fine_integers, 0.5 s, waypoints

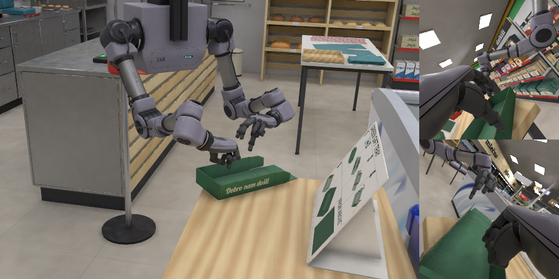R 533 -45 76, 6 33 -94, 4 94 33, 0, tips 21 44 80, 20 47 124, 5 44 75, -11 40 67, -27 37 59. L 440 91 106, 19 -67 -72, -19 69 -69, 78, tips 15 0 126, 25 -93 126, 5 -93 125, -11 -40 66, -27 -38 60. Base. Camera 1658 -868 693, -78 52 -35, 54 84 3
53308,-4536,7572,694,30480,5225,0,2130,4391,8032,2039,4700,12439,500,4355,7462,-1131,4022,6652,-2696,3718,5932,44012,9054,10572,-3851,27936,-11284,7824,1537,19,12600,2467,-9264,12561,500,-9346,12532,-1128,-3983,6625,-2705,-3764,5967,0,0,0

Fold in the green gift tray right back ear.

53412,-3099,1148,673,30424,5115,0,2155,4312,8075,2013,4695,12436,500,4354,7452,-1152,4021,6643,-2690,3719,5923,44193,9992,7667,-3952,27888,-11289,5141,1525,-1230,12436,2373,-7865,12567,500,-7790,12537,-1122,-3984,6617,-2696,-3766,5959,-4,-12,-1
